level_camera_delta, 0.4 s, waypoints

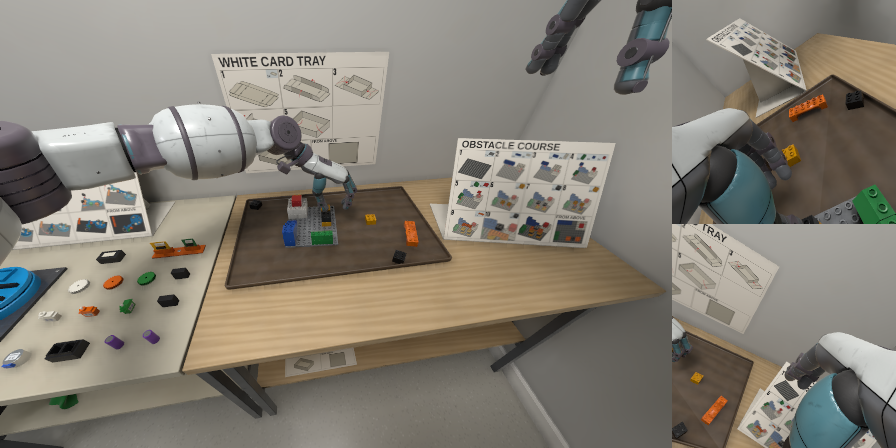R 310 37 346, 0 100 0, 3 0 100, 119, tips 21 -14 152, 30 130 154, 6 130 155. L -3 417 567, 9 100 1, -99 9 -15, 43, tips 21 -26 154, 30 -90 155, 6 -89 154. Base. Head 2 41. Camera 505, 0 66 75, 100 0 0

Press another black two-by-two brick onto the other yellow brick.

R500500500t500500500 L518478485500507501499t500500500i500500500m500500500 B500500500
